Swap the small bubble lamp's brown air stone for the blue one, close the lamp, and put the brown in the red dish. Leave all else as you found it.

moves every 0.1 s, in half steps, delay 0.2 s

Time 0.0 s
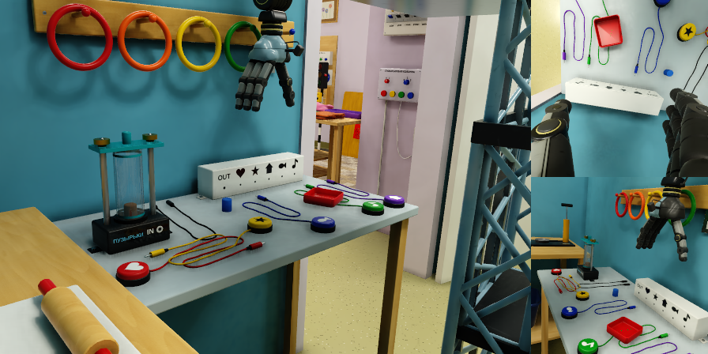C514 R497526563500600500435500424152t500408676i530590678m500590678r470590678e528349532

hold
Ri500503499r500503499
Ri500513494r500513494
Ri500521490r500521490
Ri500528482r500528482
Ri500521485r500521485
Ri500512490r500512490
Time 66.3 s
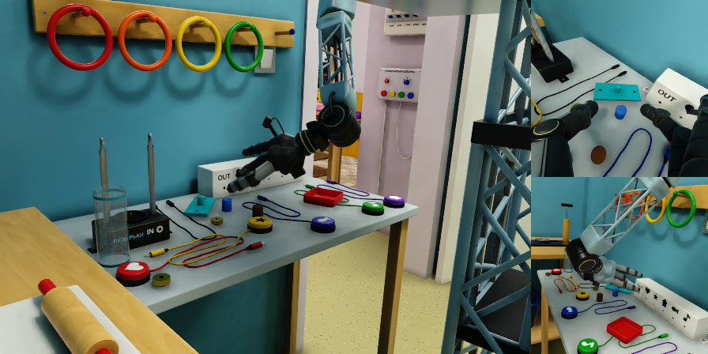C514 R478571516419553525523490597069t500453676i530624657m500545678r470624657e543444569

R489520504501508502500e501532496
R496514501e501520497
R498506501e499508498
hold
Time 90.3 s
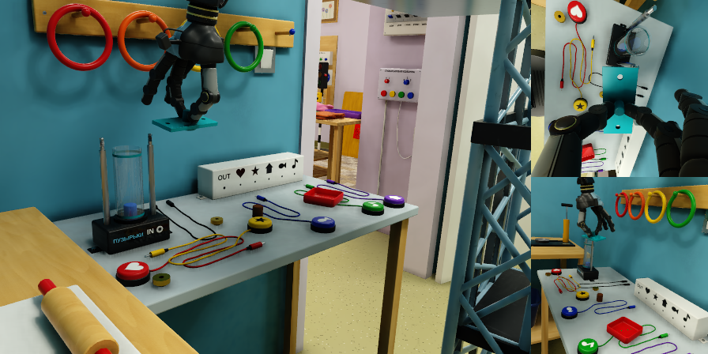C514 R451523476485598513426480564011t500481675i530596676m500516677r470594676e504372534

R407506465487514487500
R419516478491508492500
R446522488495504497500
R473524496
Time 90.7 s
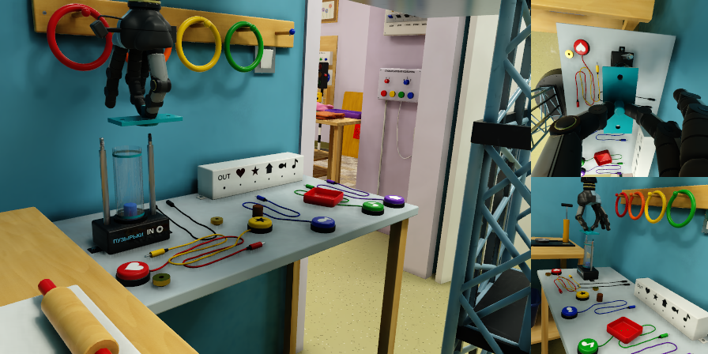C514 R432522467498600504433496574011t500481675i530595677m500516677r470594676e494383531

R493520498
R500510500
hold
R501500502
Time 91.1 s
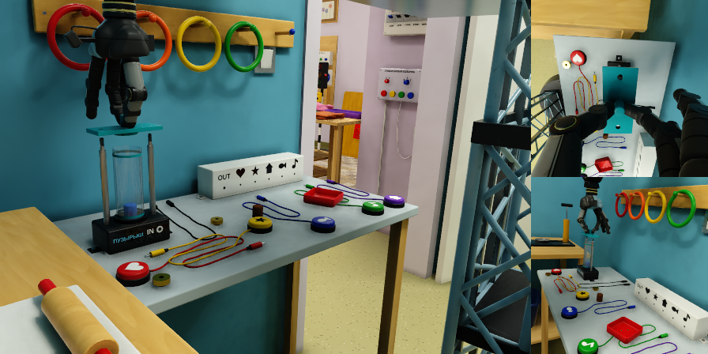C514 R426527465499600502434497575011t500481675i530595677m500516677r470594676e491387530

hold
hold
R501502502
R501506504501502502500
R501514504
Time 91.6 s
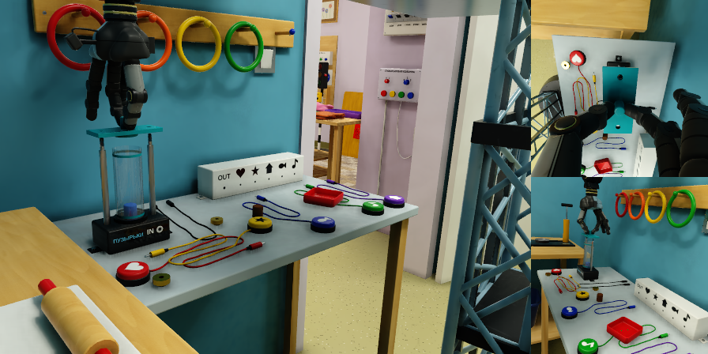C514 R426527465498600502434497575011t500481675i530595677m500516677r470594676e491387530

R503518501
R500512500
hold
hold
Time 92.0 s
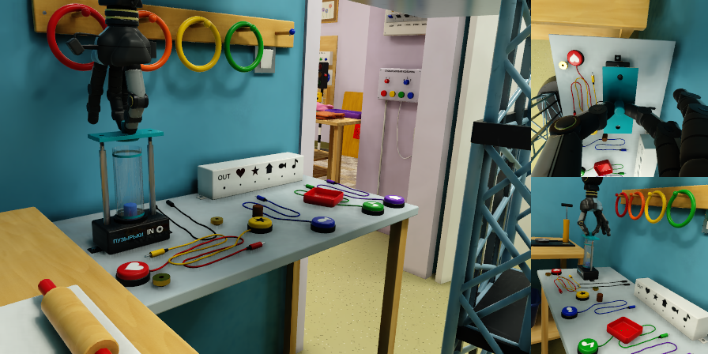C514 R427530466498600503434496575011t500481675i530595677m500516677r470594676e490389530

hold
R501504497
R501510497
R502516499
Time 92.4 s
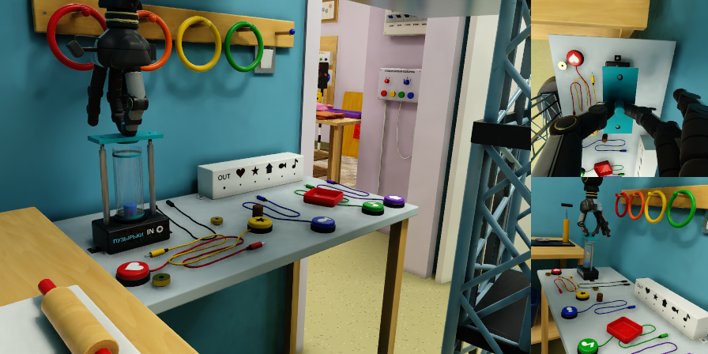C514 R427531466497600503434496575011t500481675i530595677m500516677r470594676e490389530

R501518502
R500516500
R500512500
R502506499
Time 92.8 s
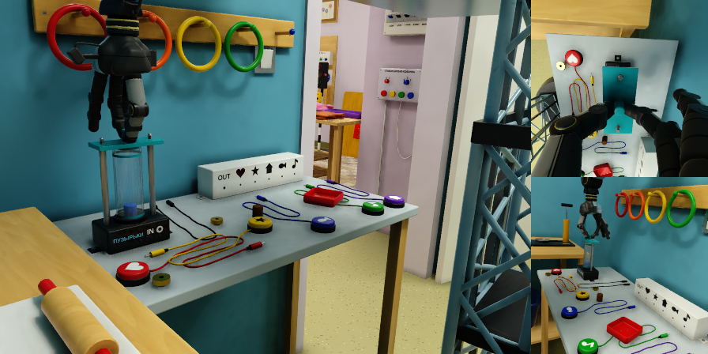C514 R427534466498600503434496575011t500481675i530595677m500516677r470594676e489391530

R502502499
hold
hold
Rt500509497m500486495
Rt500499500m500499500
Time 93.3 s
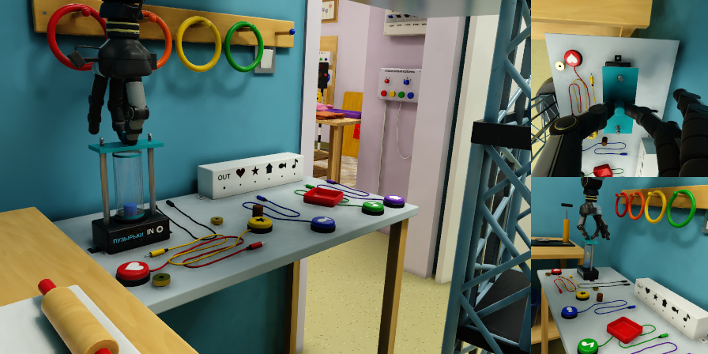C514 R427535466497600503434496575013t500480675i530595677m500517678r470594676e489391530

Rm500501500
R500502500t500499500
Rt500499500
Ri500502499m500501500r500502499
Rt500494500i500504498m500505500r500504498
Rt500490500i500516491m500509500r500516491
Rt500489501i500519489r500520489
Rt500489501i500522486m500505500r500517490
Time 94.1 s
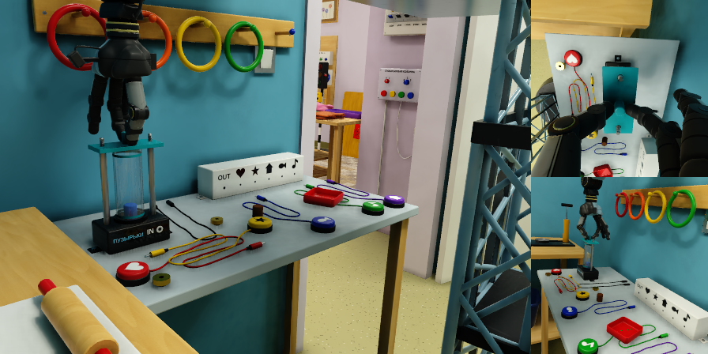C514 R427535466497600503434496575019t500478675i530597675m500520678r470597675e489391530

Rt500491501i500515489r500515490
Rt500497501i500510492r500510492
Rt500502500i500505496r500508493
R500496500t500499500m500505500
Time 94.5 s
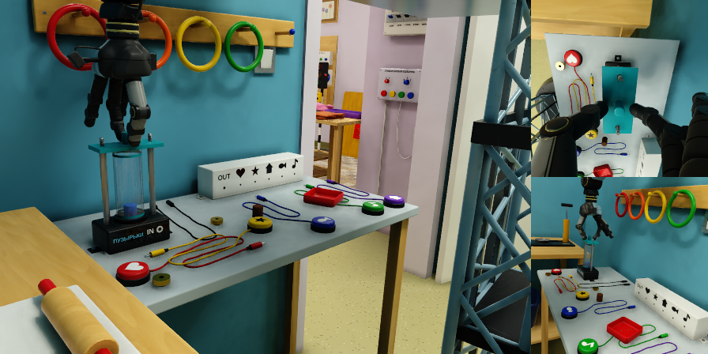C514 R427535466498600503434496575036t500467676i530620661m500527678r470618662e489392530

R500486500t500495500i500505496m500509500r500503498
R503476501t500491500i500502498m500512500
R510468505t500488500m500512500
R525468517t500487500i500501499m500512500
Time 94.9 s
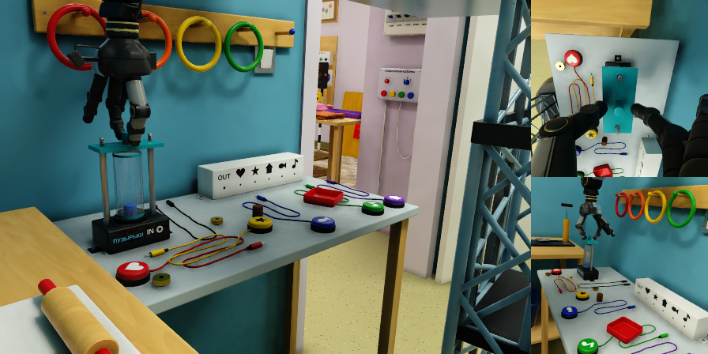C514 R427533466497600503434496575043t500466676i530625657m500532678r470625657e490390530

R549482534499498498500t500489500m500510500
R571504550499494498500
R583532559499490498500
R584556557497486499500e546520550
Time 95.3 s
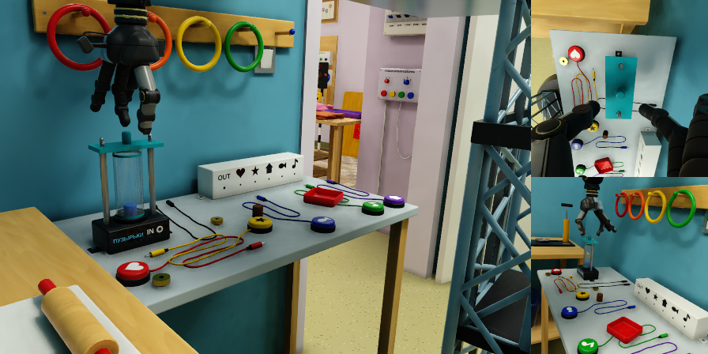C514 R434528470498600503433497575069t500453676i530623659m500545678r470625657e497384535

R578572550497484499500e535538548
R571582548499482498500e524546541
R565588544499482498500e515554533
R559596540500484500500e512562532
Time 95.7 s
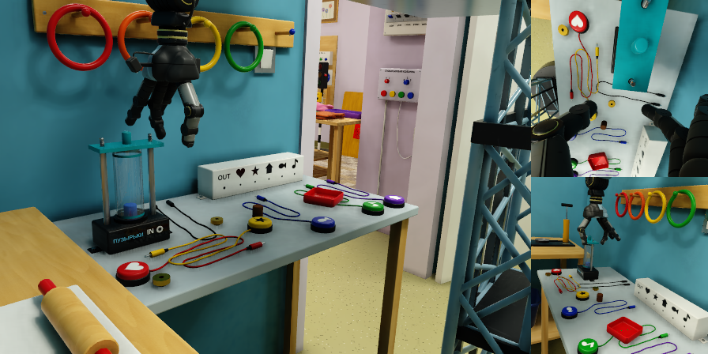C514 R449539481498600501427498568073t500451676i530623658m500547678r470625657e504388542

R554600537500484500500e510570530
R549598534500486500500e509574527
R541590529500492500500e507574521
R530576520500496500500e506564517
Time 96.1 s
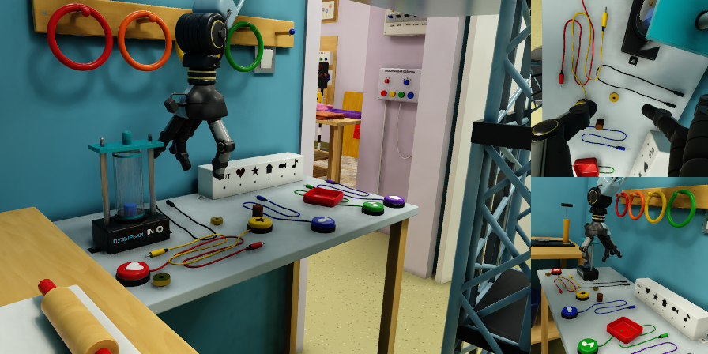C514 R463561490498600501418498557073t500450676i530623658m500547678r470625657e507405550

R518554511e504548511
R508534506e499530504
R503518503e498518501
R498506501e497508499
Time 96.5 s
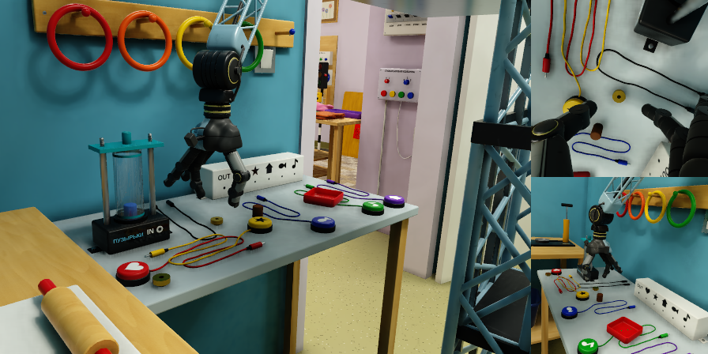C514 R468576494499600500416499555073t500450676i530623658m500547678r470625657e508415553

Re500504500
hold
R502500499
hold
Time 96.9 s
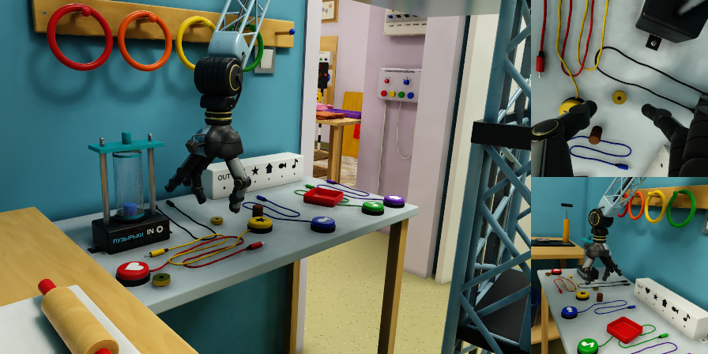C514 R468577494499600501416498555073t500450676i530623658m500547678r470625657e508416553

R500506500t500503500m500497500
R497520499t500506500m500494500
R497534499t500510500m500490500
R497536499t500512500m500489500
R498532501t500512500m500488500
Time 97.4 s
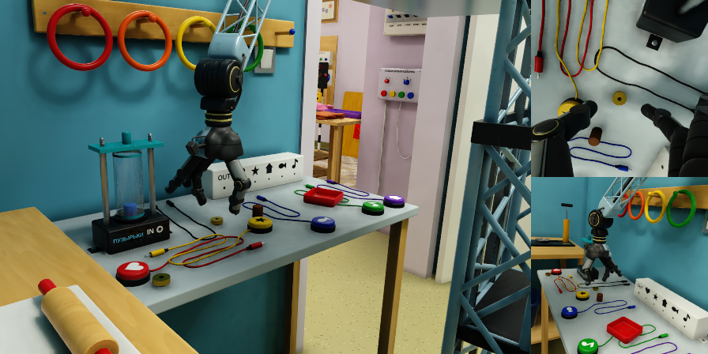C514 R468580494499600500416499555067t500453676i530623658m500544678r470625657e507420553

R500524500t500512500m500488500e497528499
R500516500t500512500m500488500e503520503
R500510500t500512500m500489500
Rt500512500m500489500
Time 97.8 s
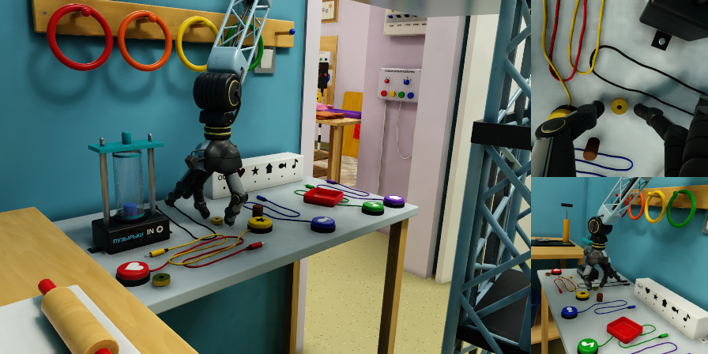C514 R468586494499600501416499555041t500466676i530623658m500531678r470625657e506425553

Rt500504499i500501499m500496499r500499500
Rt500508497i500498502m500489496r500496503
Rt500512495i500494505m500481492r500493506
Rt500514495i500491507m500479492r500492506
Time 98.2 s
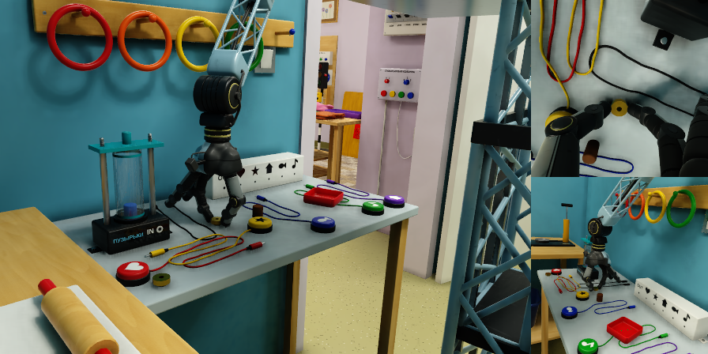C514 R468587494499600500416499555025t500474676i530623659m500523678r470623658e506425553

R500498500t500514495i500491507r500492506
R500490500i500492506r500492506
R500474500i500492505r500492505
R497452499i500492505r500492505
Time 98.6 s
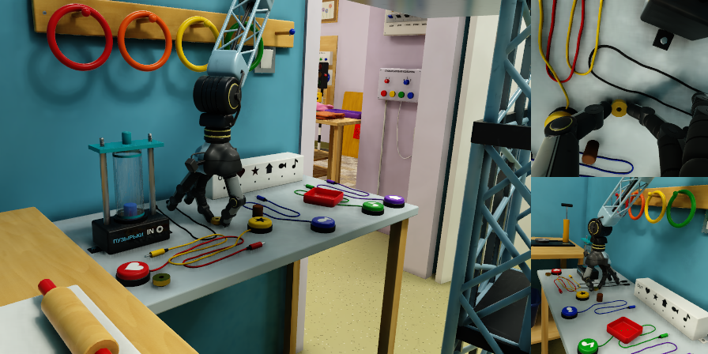C514 R468587494499600501416499555022t500475675i530614666m500521677r470615665e506425553

R492430494i500494504r500492505e503438495
R484406489i500493504r500492505e503416491
R474388485r500492505e500402481
R468382481i500497502r500492504e500396475
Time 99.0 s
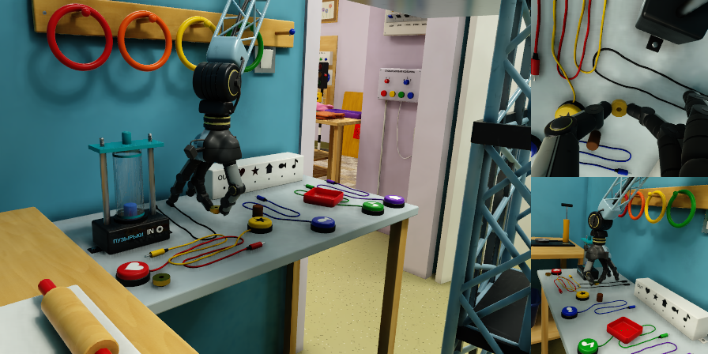C514 R467575493498600501417498555022t500475675i530606671m500521677r470606671e507412552

R463386476499494498500i500497501e498402469
R460392473499480498500e500410468
R457400472499466498500i500499500r500497501e500420468
R455412473500456500500i500497501e499436471
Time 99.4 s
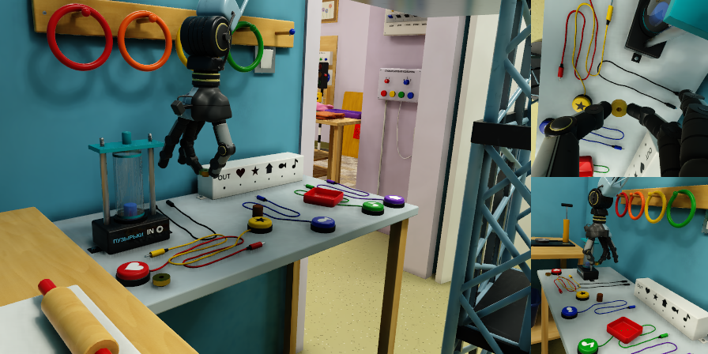C514 R460551489498600501415498552022t500475675i530600674m500521677r470597675e507391546

R453420471500450500500i500496502e498450473
R445428467499448498500e493466477
R439442463499452498500
R433466457500462500500
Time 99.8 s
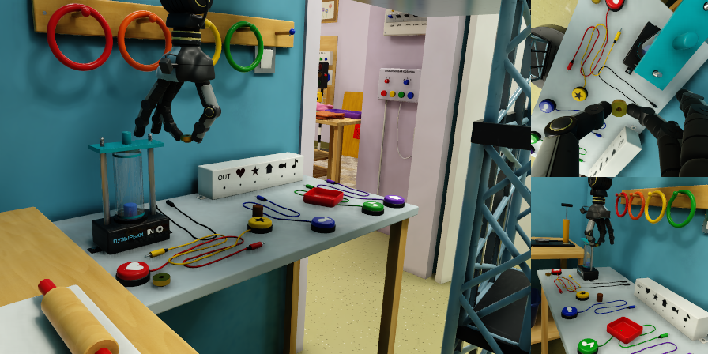C514 R450533483498600501402498522022t500475675i530597675m500521677r470595676e507380540

R439490461500474500500
R460512475
R482522489
R496516499
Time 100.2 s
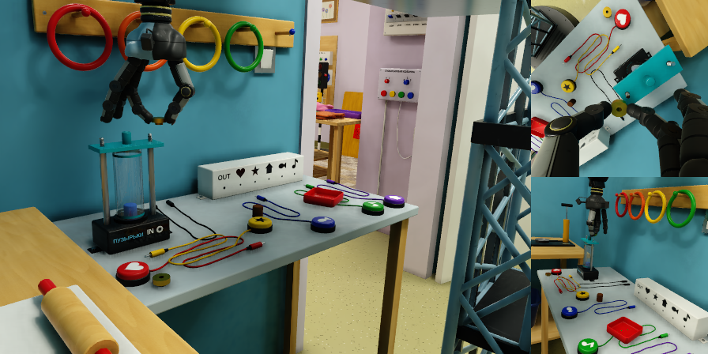C514 R437527475499600500400499497022t500475675i530595676m500521677r470595676e500382536

R500506500
R500502500
hold
R500500500
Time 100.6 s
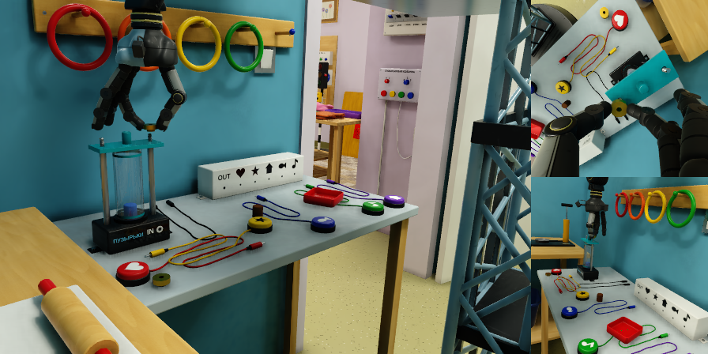C514 R436530474499600500400499497022t500475675i530595676m500521677r470595676e498384536

hold
R500500500500498500500
R498502501
R497506499
R499510498
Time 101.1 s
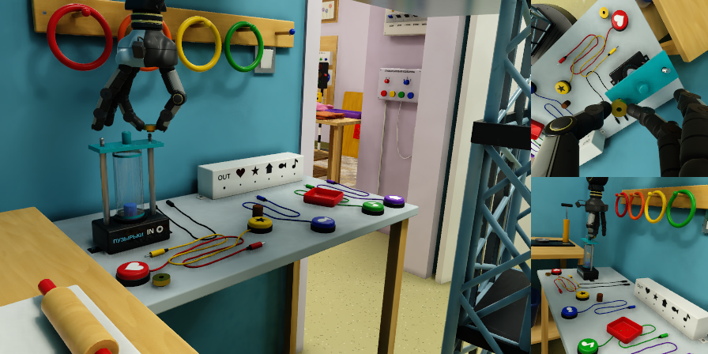C514 R436530474499600500400499497022t500475675i530595676m500521677r470595676e498384536

R500510500
hold
hold
hold
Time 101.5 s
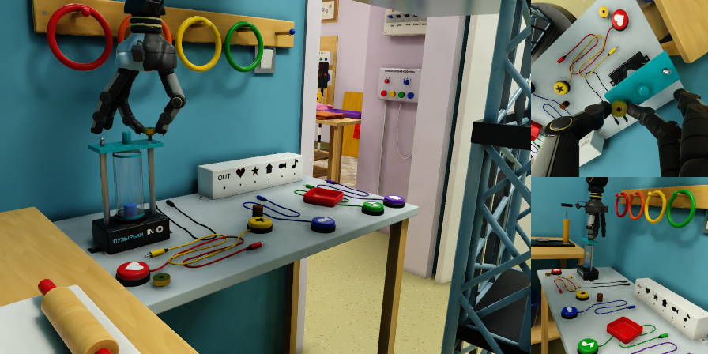C514 R436532474499600500400499497022t500475675i530595676m500521677r470595676e497386536

R502504499
R502510499
R500510500
R500508500500506500500
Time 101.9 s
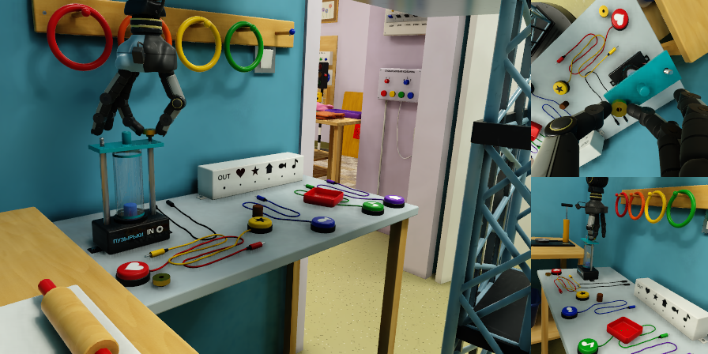C514 R436533474499600500400499497022t500475675i530595676m500521677r470595676e497386536

R502504499500538500500e480458458
R502502499500572500500e462416409
R500500500500588500500e461416401
R500500500500590500500
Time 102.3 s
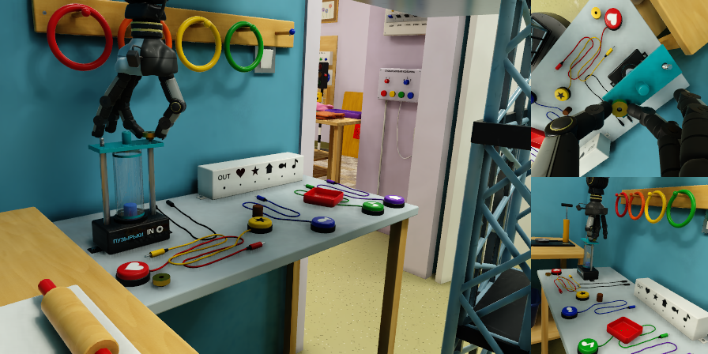C514 R436534474499600500402499522022t500476675i530595676m500522677r470595676e493378527

R501500502500590500500
R500500500500592500500
R500500500500592500500e487476460
R500500500500574500500
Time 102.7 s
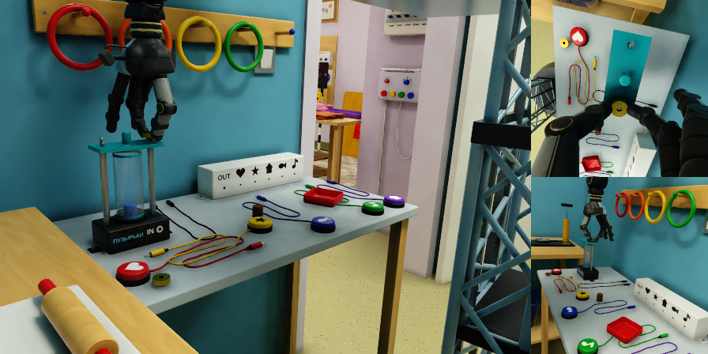C514 R436534474499600501436499577022t500476675i530595676m500521677r470595676e489370516

R500500500500540500500
hold
hold
Rt500510497i500499500m500483494
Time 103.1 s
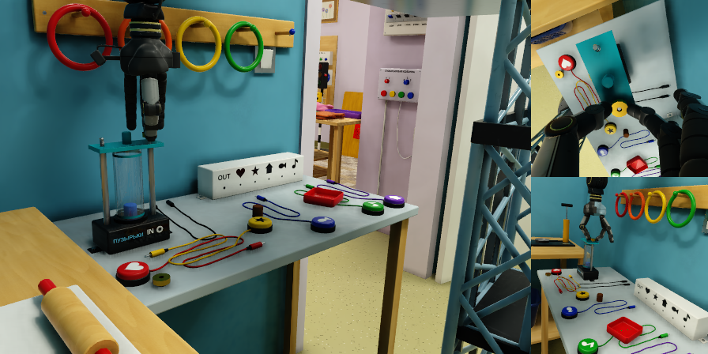C514 R436534474500600501467499594022t500476675i530595676m500521677r470595676e487368512

R500498500503498501500t500504499m500493498
R502498499505490503500t500499500i500501500m500500501
R503498497508482504500i500501500m500501500
R506500494515476506500t500499500
R508504491520472510500t500499500m500500499
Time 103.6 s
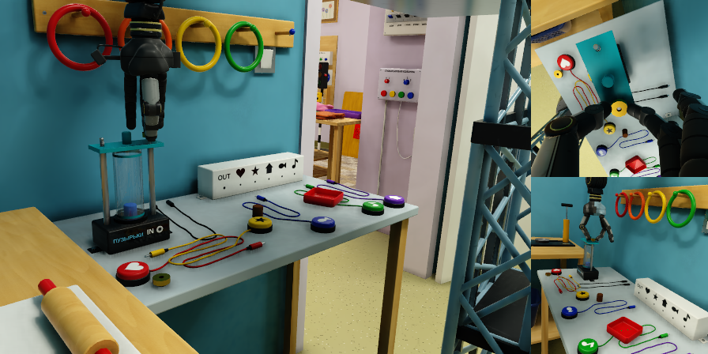C514 R436534474498600503462496592025t500475675i530595676m500523678r470595676e487366509

R509508489523470512500t500497500m500502499
R509510489521472514500t500493500i500508496m500506499r500509496
R503516484522474516500t500487500i500516491m500509499r500519490
R497518478522476516500t500483501i500517490m500513500r500520489
